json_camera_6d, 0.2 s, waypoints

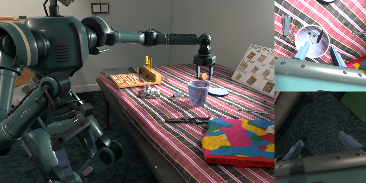R -149 181 662, 29 95 15, -34 25 -91, 110. L 380 -87 1410, 10 89 44, 75 22 -63, 63. Base. Camera 575, 0 -94 -34
{"right": {"position": [-0.149, 0.181, 0.662], "rotation": [0.894, -0.210, -0.395, -0.343, 0.248, -0.906], "gripper": 0.110}, "left": {"position": [0.380, -0.087, 1.410], "rotation": [0.657, -0.393, 0.643, 0.747, 0.221, -0.628], "gripper": 0.063}, "base": [0.000, 0.000, 0.000]}

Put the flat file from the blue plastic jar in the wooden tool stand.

{"right": {"position": [-0.149, 0.181, 0.662], "rotation": [0.894, -0.210, -0.395, -0.343, 0.248, -0.906], "gripper": 0.110}, "left": {"position": [0.380, -0.074, 1.417], "rotation": [0.663, -0.391, 0.638, 0.741, 0.223, -0.634], "gripper": 0.058}, "base": [0.000, 0.000, 0.000]}
